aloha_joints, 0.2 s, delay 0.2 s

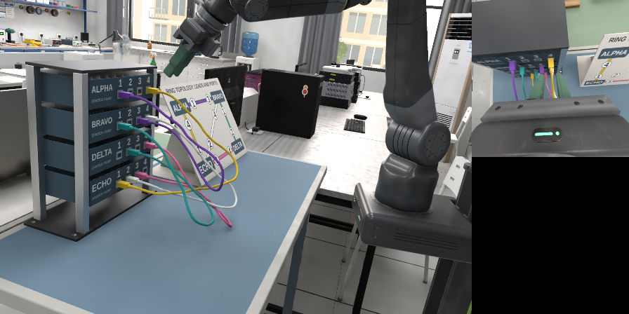R joints -34 32 69 -28 56 54, 662 232 332, 56 -9 -82, -15 -99 1, 23. Torso joints 480. Camera 374 1061 414, 15 -94 -29, -98 -18 11
[-0.594, 0.555, 1.205, -0.497, 0.973, 0.946, 0.21, 0.480]

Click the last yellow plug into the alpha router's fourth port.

[-0.720, 0.444, 1.262, -0.445, 1.130, 1.017, 0.59, 0.480]
